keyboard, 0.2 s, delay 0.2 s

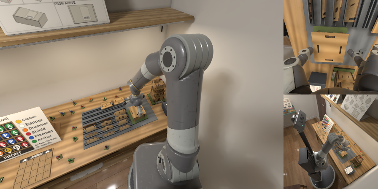R -41 717 448, -1 100 0, -42 0 91, 111, tips 0 -68 175, 30 125 157, 0 66 178, -30 125 157. Base. Camera 1645, 0 77 64, 100 0 0

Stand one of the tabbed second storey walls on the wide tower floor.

> a37 r3 w1 x7 thumb 0 5 0 middle 0 -8 0
